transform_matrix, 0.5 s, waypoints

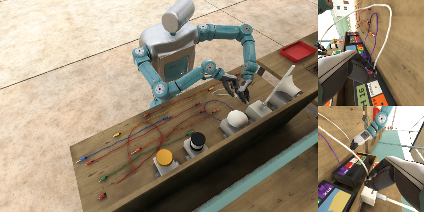R 595 104 250, 77 -4 -63, 4 100 -1, 2, tips 16 35 124, 16 59 126, 6 45 63. L 596 275 71, 74 3 -68, -3 100 0, 2, tips 15 -36 125, 15 -60 126, 6 -46 63. Base. Camera 944 -502 995, -54 22 -81, 47 88 -7
right matrix: -0.632 0.043 0.774 0.595 0.021 0.999 -0.038 0.104 -0.775 -0.007 -0.632 0.250; gripper: 0.002; thumb: 0.016 0.035 0.124; index: 0.016 0.059 0.126; middle: 0.006 0.045 0.063
left matrix: -0.675 -0.035 0.737 0.596 -0.022 0.999 0.027 0.275 -0.737 0.002 -0.675 0.071; gripper: 0.002; thumb: 0.015 -0.036 0.125; index: 0.015 -0.060 0.126; middle: 0.006 -0.046 0.063
base: 0.000 0.000 0.000

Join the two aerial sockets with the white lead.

right matrix: -0.626 -0.010 0.780 0.626 -0.005 1.000 0.009 0.125 -0.780 0.001 -0.626 0.244; gripper: 0.000; thumb: 0.018 0.051 0.119; index: 0.019 0.043 0.119
left matrix: -0.638 0.006 0.770 0.625 0.003 1.000 -0.006 0.280 -0.770 -0.001 -0.638 0.056; gripper: 0.000; thumb: 0.016 -0.055 0.118; index: 0.019 -0.040 0.119; middle: 0.006 -0.046 0.062
